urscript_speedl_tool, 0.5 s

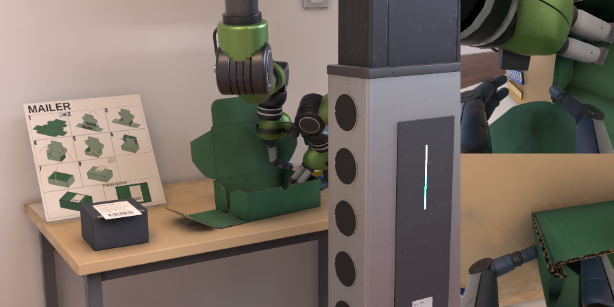R 177 481 1781, -29 94 15, -81 -16 -56, 2, tips 0 -6 123, 12 13 130, -12 14 130. L 154 385 1828, 49 75 45, -67 65 -35, 65, tips 0 27 145, 12 -55 147, -12 -54 147. Base. Camera 492, -1 20 98, 100 3 0

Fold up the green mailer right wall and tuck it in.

speedl(in_tool([0.001, 0.000, -0.001, 0.00, 0.00, 0.00]), a=5) # right
rq_move(255) # right
set_thumb([0.000, 0.000, 0.000]) # right
set_index([0.000, 0.000, 0.000]) # right
set_middle([0.000, 0.000, 0.000]) # right
speedl(in_tool([0.001, -0.001, 0.000, 0.00, 0.01, 0.00]), a=5) # left
rq_move(0) # left
set_thumb([0.000, 0.038, -0.018]) # left
set_index([0.000, 0.000, 0.000]) # left
set_middle([0.000, 0.000, 0.000]) # left
set_base([0.001, 0.000, -0.001])
